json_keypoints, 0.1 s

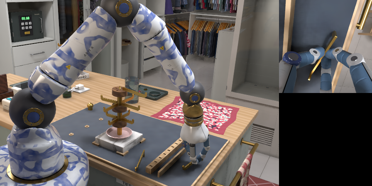R 455 -299 37, 20 -6 -98, -29 -96 0, 0, tips 0 -10 146, 5 4 146, -6 5 145. Base. Camera -376 -604 572, 79 51 -34, 55 -83 3
{"arm": {"points": [431.4, -292.1, 154.4, 458.3, -289.3, 37.0, 452.6, -308.5, 37.0], "thumb": [0.0, -9.8, 146.3], "index": [4.9, 4.2, 145.7], "middle": [-5.5, 4.6, 145.3]}, "base": [0.0, 0.0, 0.000]}

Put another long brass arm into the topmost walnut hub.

{"arm": {"points": [431.4, -292.1, 154.5, 461.7, -278.2, 37.3, 449.3, -319.6, 37.1], "thumb": [0.0, 12.8, 131.6], "index": [-20.5, -11.9, 123.2], "middle": [20.5, -11.3, 123.8]}, "base": [0.1, 0.0, 0.000]}
